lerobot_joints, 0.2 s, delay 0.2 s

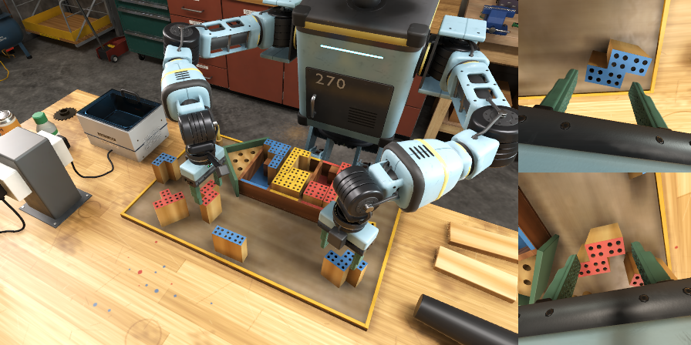R joints 112 35 -106 82 -82 80 -36, 547 -220 122, 0 0 -100, 99 -14 0, 69. L joints 107 23 -98 70 95 -84 30, 577 148 122, 0 -1 -100, 29 96 -1, 69. Torso joints 490. Base. Camera 1028 187 800, -63 -33 -71, -45 89 -2
{"right_j1.pos": 111.8, "right_j2.pos": 34.8, "right_j3.pos": -105.8, "right_j4.pos": 82.4, "right_j5.pos": -81.8, "right_j6.pos": 79.5, "right_j7.pos": -35.7, "right_grip.pos": 63, "left_j1.pos": 106.6, "left_j2.pos": 22.6, "left_j3.pos": -98.2, "left_j4.pos": 69.9, "left_j5.pos": 94.8, "left_j6.pos": -83.6, "left_j7.pos": 29.9, "left_grip.pos": 63, "t1.pos": 489.8, "forward.pos": 0.0, "left.pos": 0.0, "turn_left.pos": 0.0}

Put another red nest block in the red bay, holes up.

{"right_j1.pos": 111.2, "right_j2.pos": 34.7, "right_j3.pos": -106.0, "right_j4.pos": 82.2, "right_j5.pos": -82.4, "right_j6.pos": 78.8, "right_j7.pos": -35.5, "right_grip.pos": 63, "left_j1.pos": 106.5, "left_j2.pos": 22.6, "left_j3.pos": -98.2, "left_j4.pos": 69.9, "left_j5.pos": 94.8, "left_j6.pos": -83.6, "left_j7.pos": 29.8, "left_grip.pos": 63, "t1.pos": 489.8, "forward.pos": 0.0, "left.pos": 0.0, "turn_left.pos": 0.0}
